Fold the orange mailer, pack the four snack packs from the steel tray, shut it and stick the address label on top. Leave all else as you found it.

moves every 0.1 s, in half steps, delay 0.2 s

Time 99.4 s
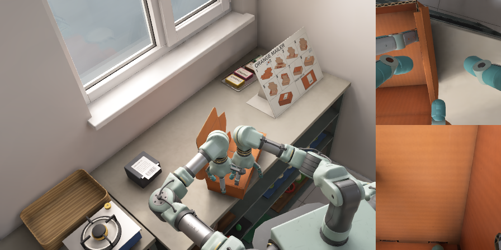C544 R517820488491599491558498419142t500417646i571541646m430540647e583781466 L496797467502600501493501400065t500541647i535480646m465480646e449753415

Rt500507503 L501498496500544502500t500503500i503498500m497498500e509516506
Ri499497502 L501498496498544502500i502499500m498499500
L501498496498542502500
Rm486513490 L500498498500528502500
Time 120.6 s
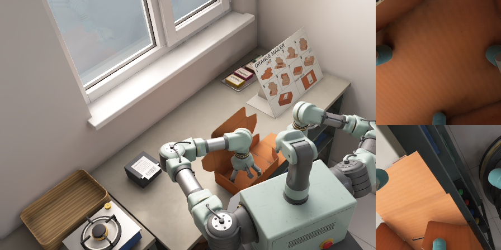C544 R571810516486598514473510404119t500432646i559534647m443533647e642774492 L518820489501600501429501429113t500565646i556469647m444469647e453750463

R456498446m498501499
R472500441m498502499 Li501497500m501497500
R486498442m499503500 Li501496500
R499498445m499503500
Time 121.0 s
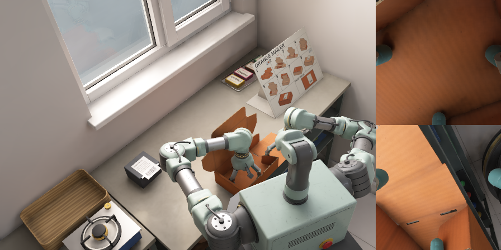C544 R562811510485598515473511404119t500432646i559534647m441532647e637775495 L518820489501600501429501429113t500565647i556469647m444468647e453750463

R506498454 Lm501497501
R502498490m500502500
R496498530m501502500 Lm501496501
R501498564e497512495
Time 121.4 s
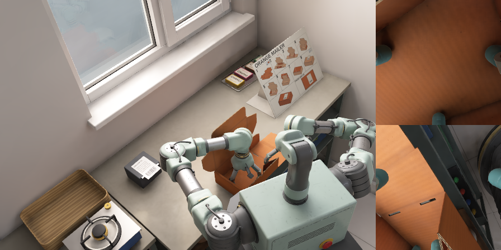C544 R561811501485598515473511404120t500432646i559534647m440533646e636773496 L518820489501600500429501429113t500564647i556468646m444468646e454750463

R513498572
R535498569m502500500
R550500562t500495500i504502500m497502500
R551506568501494496500t500493500i506503500m495502500 Li501496500
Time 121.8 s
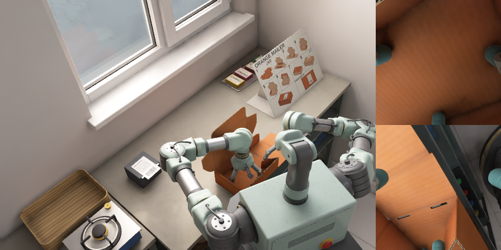C544 R561810508485598514473510404121t500432646i559534647m440535646e636774495 L518820489500600501429501429113t500564647i556468646m444468647e454749463

R543514578500486492500
R516512587499474484500 Li501496501
R495508585500466480500e438508532
R477500581501462478500e420504540
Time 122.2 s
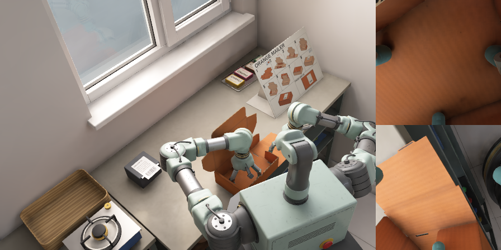C544 R570812520487598514476510403132t500426646i564537647m436537646e641775492 L518820489500600501429501429113t500564647i556468646m444468647e454750463

R473500580499462477500 Li501495501m501496500
R473498580499462475500
R473500580499462475500 Lt500501500
R473500580501460476500 Li502495500
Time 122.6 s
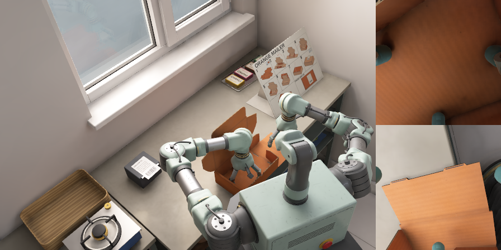C544 R568813535496599511499511401133t500425646i565537647m436537646e630775498 L518820489501600501429501429113t500564647i556468647m444468647e454750463

R473502580500462480500
R463504580501474486500e403490523
R453506578
R443506568
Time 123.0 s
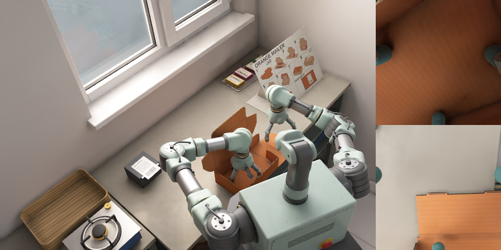C544 R563814551509599510526507404133t500425646i565537647m436537646e610773505 L518820489501600500429501429113t500564647i556468647m444468646e453750463

R436506550
R434504523
R433504496
R444508466494500509500
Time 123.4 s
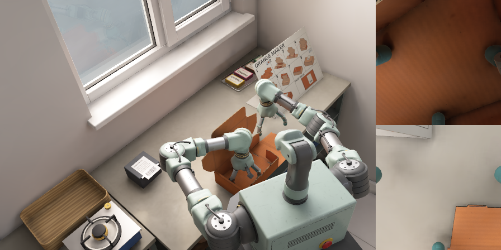C544 R555815562511599510530507405133t500425646i565537647m436537646e597771507 L518820489501600500429501429113t500564647i556468647m444468646e454750463

R462512445487500514500 Lt500502500
R506510442487500514500 Li502495500
R550506447
R571498445500506500500
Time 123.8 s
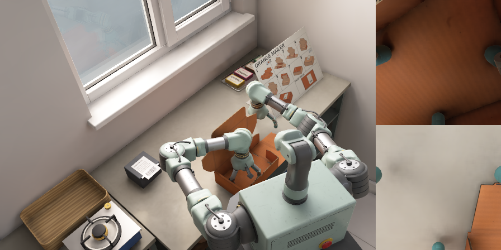C544 R545816558507599508529505405133t500425646i565537647m436537646e590772506 L518820489501600500429501429113t500564647i556468647m444467646e454750463

R567496434503512496500
R548494418503522495500
R532496407503528495500 Li502494500
R508496402501532496500m500502500
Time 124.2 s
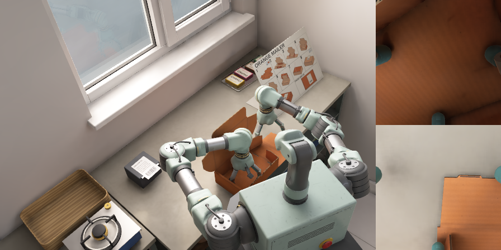C544 R553817548505600506526504404133t500425646i565537647m435536646e606775505 L518820489501600501429501429113t500564646i556468647m444468646e453750463

R490496404501532496500 Lt500503501
R467498413498532500500e492480509
R452500425498532502500m500502500e474490509
R440502445494532507500
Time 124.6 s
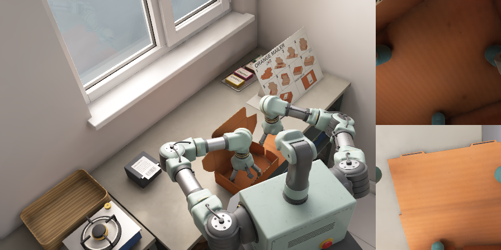C544 R557816532509599507509506401133t500425646i565537647m436536647e616771504 L518820489501600500429501429113t500564647i556468647m444468646e453750463

R434504462494530509500 Lt500502500i501497500
R434504484494528511500m499501500
R441504500496520507500 Lm502498501
R479500502499506504500m498501499 Li500500501
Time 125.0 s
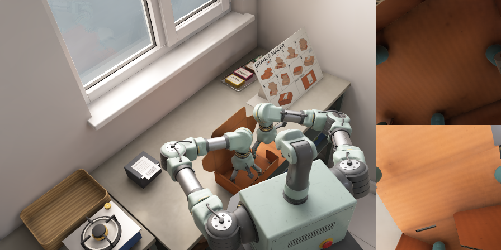C544 R548817521507600503489504401133t500425646i565537647m437538647e611770506 L518820489500600500429500429116t500565647i557465646m444466646e454749463

R523496499503492496500m498500499 Li499500501m501499501
R562492507504476491500 Lt500497500i495505501m506504501
R578490527505468487500e551498492 Lt500490500i487510501m513509501
R575492561504460491500m499499500 Lt500484500i479514501m521513500
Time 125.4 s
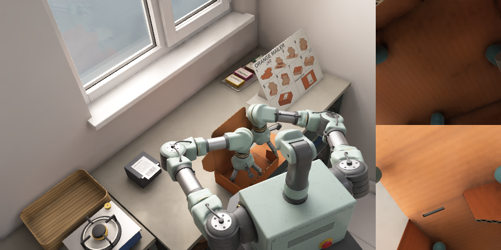C544 R544817520505600502484503401134t500425646i565537647m435538646e610770506 L518820489500600501429500429116t500565647i558465646m444466647e454749463

R565494581501460496500t500505500i496498500m503497500 Lt500483501
R548494575500472500500t500513500i489494500m511493500 Lt500488501i484510501m514508501
R535492548502486502500m511494500 Lt500494501i492506501m504503501
R534488515508504512500t500508500i490494500m511494500 Lt500497500i497503501m499500501
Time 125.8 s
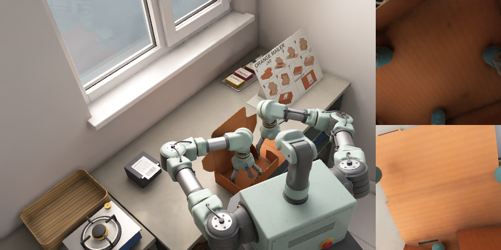C544 R557816531509599505507505400128t500429646i562536647m437536646e616771504 L519820489500600501429501429100t500560647i551470646m453473646e454749463

R538484494512514523500t500504500i490494500m510494500 Lt500499500i500501501m497498501
R544482485516520532500t500504500i496498500m505497500 Lt500501500i501500501m495497501
R545482481517522534500t500505500i496498500m505497500 Li502499501m494497501
R545484481517524534500t500504500i499500500m501500500e590534441 Lt500502501i503499501
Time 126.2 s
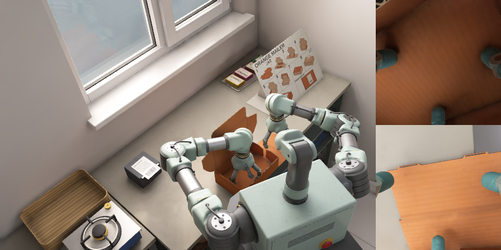C544 R562815535503600509507508401103t500439646i551529647m449529646e623773502 L519820489501600501429501429098t500560647i549471646m454473646e454750463

R543484480516522532500t500505501i486492499m514492499e582532440 L495526497498500502500i504498501m493496501
R530490486510516522500t500501500i498499500m501499500e556522457 Lt500503500
R514494493506506511500t500503500i495497500m504498500 Lm492495501
Ri505503500m495503500 Li505498501
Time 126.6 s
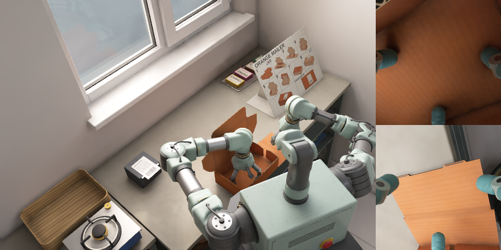C544 R570812532484597520490518402090t500444647i545526647m455526646e639778492 L519820489500600501429501429098t500560647i549471646m454473647e454750463

R498498502500500500500 Lt500503500m492495500
Rm497502500
R500500498500502502500 L495526495i505497500
R514506493506508511500
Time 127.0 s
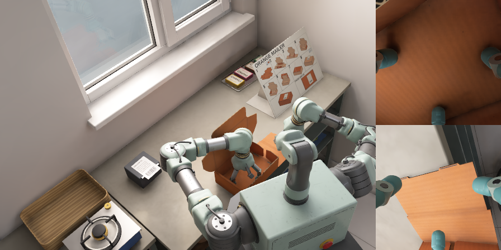C544 R571811531480595523487520403088t500447647i544526647m456526646e643779489 L519820489501600501429501429098t500560647i550471646m454473647e454750463

R530514486512516523500
R541520482516520530500 Lt500504500
R539524482516520532500 Lm491495501
R522536490512514523500
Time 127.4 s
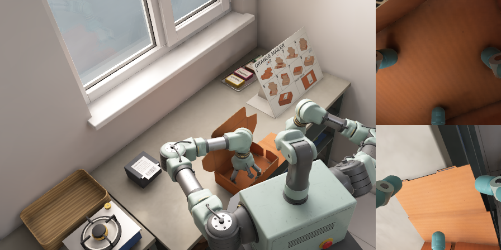C544 R573812530475593526481522404089t500447647i546527646m455526646e647781485 L519820489501600501429501429098t500560647i550471646m454473646e454750463

R504546501
R477536522
R461512539498502500500e449530528
R465472540495508503500e452506543
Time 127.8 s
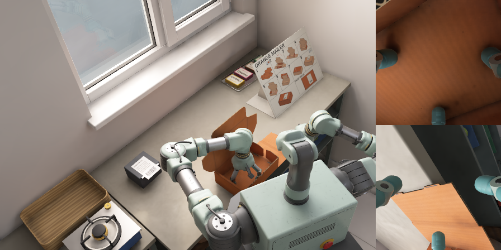C544 R578818529465586536469525408090t500447647i546527646m455526646e656787473 L519820489500600501429501429098t500560647i549471646m454473646e454750463

R478442528493516505500e468482544
R491420514488524508500
R491414506481526510500t500499500m499500500
R487416501475528511500
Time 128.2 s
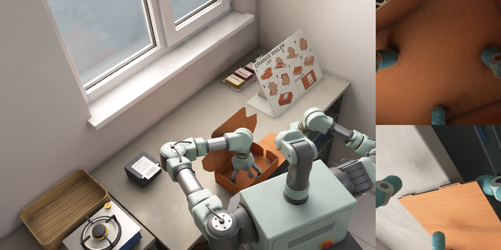C544 R573815535465587535463522410090t500447647i547527646m455526646e649787480 L519820489500600501429501429098t500560647i550471646m454473646e454750463

R482422498469528510500t500498500i500500501m498501500
R477430495465528509500
R473438494461526508500t500498500m498502500
R469450491460524508500
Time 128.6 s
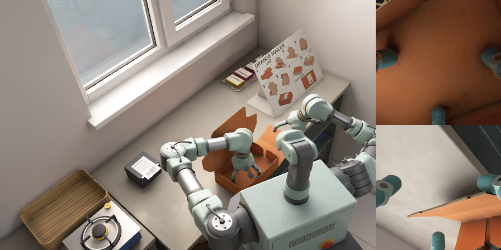C544 R571801535465589528447506415094t500446647i550528647m454527646e646776488 L519820489500600501429501429098t500560647i549471646m454474646e454750463

R467460491458520507500t500498500i498501500m498501500
R466472489456518507500i497501500
R464482488456518507500
R464492486456518505500
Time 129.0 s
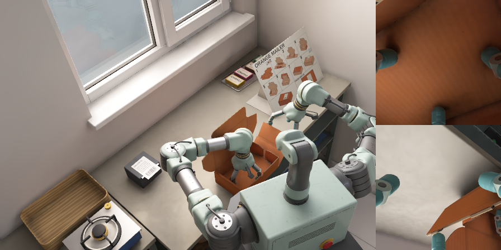C544 R567793534464592513437486424097t500444647i550528647m452528646e643769494 L519820489500600501429501429098t500560647i549471646m454474646e454750463

R466498487456518505500t500499500m499501500
R468502487456518503500i500502499
R470506488458518504500t500499500i501502499m499501500
R472512488459520502500t500499500
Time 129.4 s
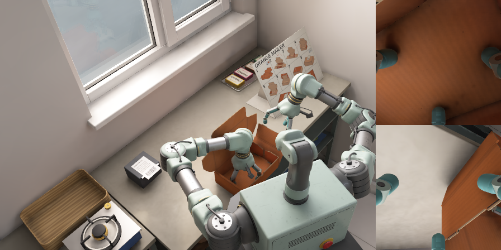C544 R561791531460592492430465438097t500443647i549528647m451528646e637764499 L519820489500600501429501429098t500560647i549471646m454473646e454750463

R474516486459520502500m499500500
R476518487457520501500i501502500
R477518485457520501500t500499500i502502500e474516507
R477520483457522499500m499501500
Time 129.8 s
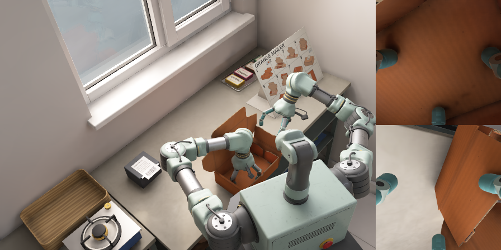C544 R556793528457587474425450457099t500442647i549529646m450529646e632764501 L519820489500600501429501429098t500560647i549471646m454473646e454750463

R477522481460522498500
R478522479460522498500i501502501
R476524477460522498500
R477526475460524496500
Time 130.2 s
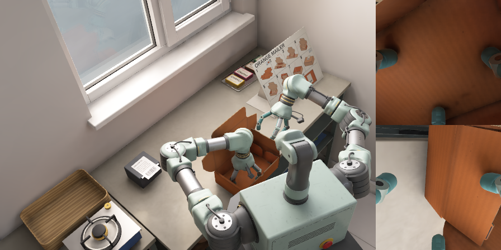C544 R552797525453578458421442481101t500441647i551529646m450529646e629766502 L519820489500600501429501429098t500560647i549471646m454473646e454750463

R477528473462526494500t500501500m501499500
R476530470466528489500t500507500i493496500m508495500
R476532468468530485500t500515499i482490499m518489499
R476540466480530477500t500525497i468481495m531482494
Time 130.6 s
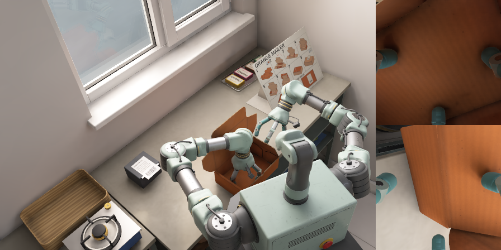C544 R548801521448567448419442507102t500441647i552530647m449529646e627770501 L519820489500600501429501429098t500560647i549471646m454474646e454750463

R478544469494530472500t500528494i464479490m533481490
R483540476509524465500t500493501i505503501m490506502
R485532483520518463500t500490503i510507503m485510505
R486522487528512465500t500484503i520512503m475518506
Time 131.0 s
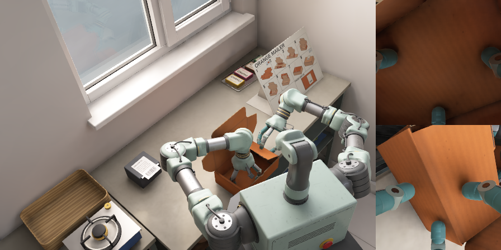C544 R544807516445566448416454530045t500467644i529516644m477512642e628773500 L519820489500600501429501429098t500560647i549471646m454474646e454750463

R488512491531508470500t500498500i508505501m488511502
R493506496530504474500t500498500i505503500m493507500
R494504499528502475500t500503500i503502500m502499500
R496504499525502477500i501500500m507495499
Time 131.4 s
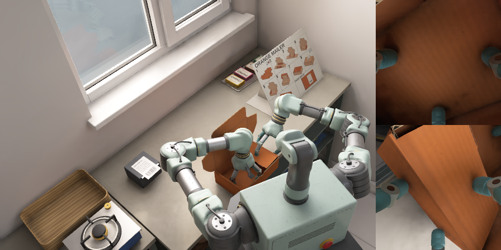C544 R542812514456582463411467533083t500454647i545526647m456525647e629770501 L519820489500600501429501429098t500560647i549471646m454473647e454750463

R494504499525502479500t500506499i491495499
R495504497525502479500
R495506497523502478500t500506499i488494499m504497499
R496506497521500476500t500506500i490495500m505497500
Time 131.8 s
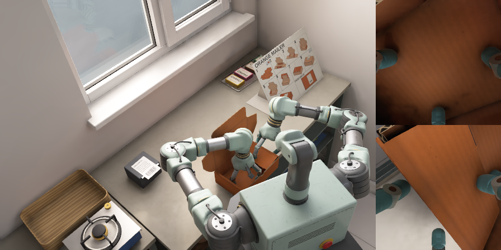C544 R542813514469593479408476529076t500459646i545526646m461523646e625765503 L519820489500600501429501429098t500560647i549471646m454473647e454750463

R498506500517500475500t500506500i491495500m505497500
R498506500516500475500t500506500i492496500m505497500
R498506500513500476500t500506499i492496499m505497499
R500506498513500476500t500506499i492496499m505497499
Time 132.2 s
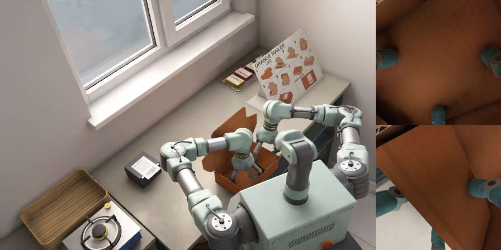C544 R542814514480598489405484527063t500465646i538521646m466520646e621763505 L519820489500600501429501429098t500560647i549471646m454473647e454750463

R500506498511500478500t500505499i493496499m504498499
R500504500510500482500t500504500i494497500m503498500
R502502500507500487500t500504500i495497500m503498500
Rt500504500i495497500m503498500
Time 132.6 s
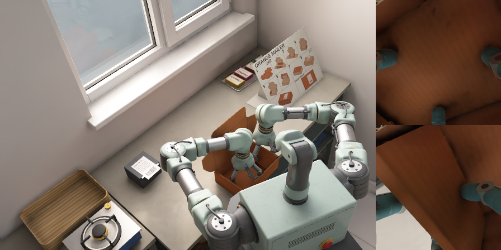C544 R542815514496600498404497526048t500472645i530518645m471516645e614758508 L519820489500600501429501429098t500560647i549471646m454473647e454750463

R504500501t500504499i495497499m503498499
R504500501t500504499i495496499m503498499
R506500501i495496499m503499500
R504500501t500502500m502499500
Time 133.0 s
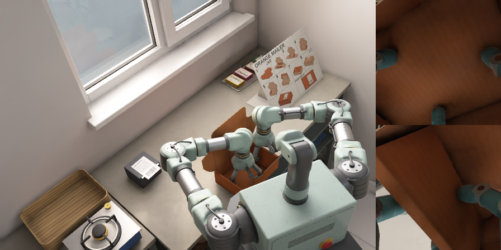C544 R543816514500600500404500526042t500475645i527517645m474515645e613757509 L519820489500600501429501429098t500560647i549471646m454473647e454750463

R504500501t500502500i495496499m502499500
Rt500503500i494495498m503498499
R500500500t500504499i492494498m504498499
Rt500504499i491493497m505497498
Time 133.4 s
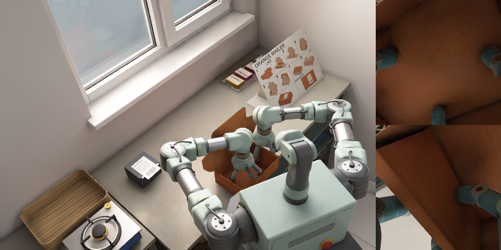C544 R544816514500600500404500526036t500479644i526516645m477513645e613757509 L519820489500600501429501429098t500560647i549471646m454473647e454750463

Rt500505499i490492497m505497499
Rt500506498i489492496m505497498
Rt500507498i488491496m505497498
Rt500508497i486490495m506497498
